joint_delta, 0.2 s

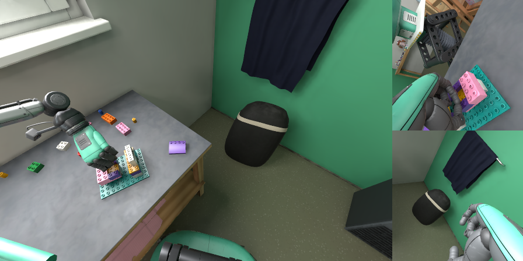R joints 62 113 -17 138 103 -71 40, 380 -298 355, 1 0 -100, 100 0 1, 28, tips 16 17 107, 16 76 108, 7 43 74, -10 40 66, -22 40 59. L joints 89 92 -99 107 122 -81 -139, 339 363 56, 19 -19 -96, 76 65 2, 0, tips 17 -38 107, 19 -52 108, 7 -44 74, -10 -40 66, -22 -39 60. Torso joints 173. Base. Head 12 40. Camera 175 18 508, 59 16 -79, 20 -98 -5

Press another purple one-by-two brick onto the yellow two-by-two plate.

R500500500500500500500501t499500500i500500500m500500499r500500500l500500500 L499499500499500501499501t500496500i500501500m500500500r500500500l500500500 B500500500
